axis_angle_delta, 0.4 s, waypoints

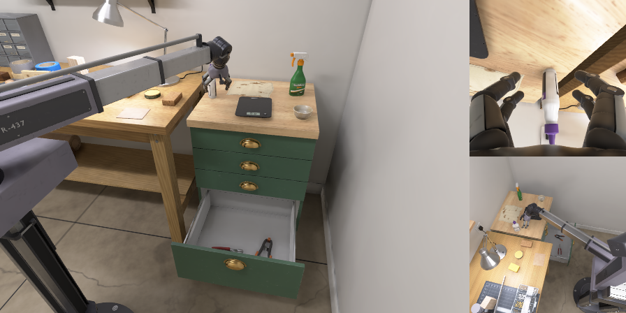R 384 943 770, -24 45 -86, -88 -47 0, 86, tips 18 -51 147, 18 51 146, -18 51 146, -18 -51 146. Camera 724 -314 1273, -16 80 -58, 98 19 0

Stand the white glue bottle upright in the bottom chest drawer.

position: -1.7 2.7 0.0; rotation: 0.55 0.58 -0.60 0.1; gripper: 7.3; thumb: 0.0 0.8 0.0; index: 0.0 -0.7 0.0; middle: 0.0 -0.6 0.0; ring: 0.0 0.5 0.0
